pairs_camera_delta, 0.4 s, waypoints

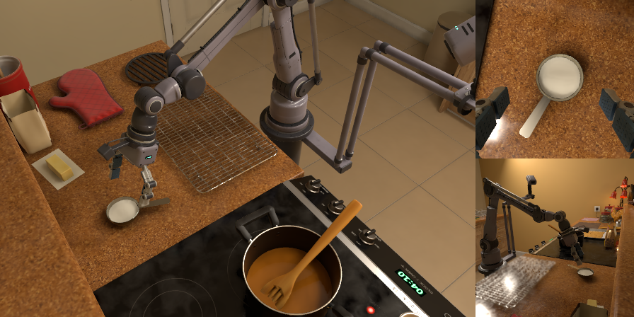R -259 78 1009, -30 84 45, -71 -51 48, 106. Camera 869, -1 -68 -73

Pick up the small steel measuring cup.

position x=-17 y=+33 z=+27 rotation rx=+0.0 ry=+0.1 rz=+0.0 grip=-9
